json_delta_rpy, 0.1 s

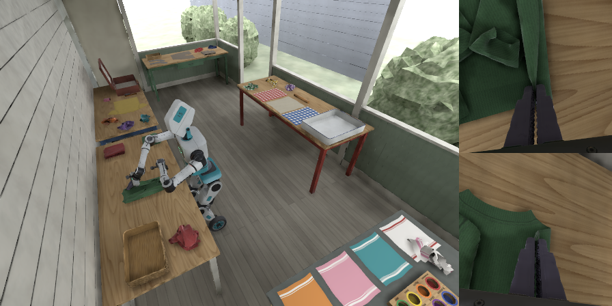R 666 -60 36, 58 -28 -77, 0 -94 34, 4. L 335 -63 26, 0 -35 -94, 0 -94 35, 5. Base. Camera 387 1572 1506, -32 -70 -64, -89 45 -5

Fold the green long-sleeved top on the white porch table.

{"right": {"grip": 0.11}, "left": {"position": {"x": 0.1, "y": -0.1, "z": 0.0}, "rotation": {"roll": 0.4, "pitch": 0.3, "yaw": 0.0}, "grip": 0.05}}
